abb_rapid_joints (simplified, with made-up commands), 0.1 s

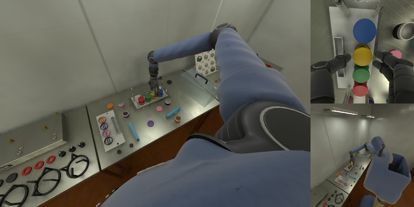R joints 88 49 -114 90 -64 -2 -48, 775 -412 99, 0 0 -100, -100 2 0, 60, tips 0 -42 177, 15 41 178, -15 41 178. Torso joints 929. Base. Head -30 52. Camera 123 -47 887, 53 -31 -79, -50 -86 0
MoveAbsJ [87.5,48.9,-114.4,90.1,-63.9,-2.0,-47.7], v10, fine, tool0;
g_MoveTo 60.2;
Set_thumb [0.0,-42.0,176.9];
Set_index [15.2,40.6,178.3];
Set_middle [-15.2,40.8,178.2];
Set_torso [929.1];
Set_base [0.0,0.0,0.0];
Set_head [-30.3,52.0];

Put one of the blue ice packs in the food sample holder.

MoveAbsJ [90.0,49.5,-114.7,93.5,-65.5,-1.7,-42.2], v150, fine, tool0;
g_MoveTo 53.2;
Set_thumb [0.0,-41.0,176.9];
Set_index [15.2,39.6,178.3];
Set_middle [-15.2,39.8,178.2];
Set_torso [926.1];
Set_head [-30.2,52.0];
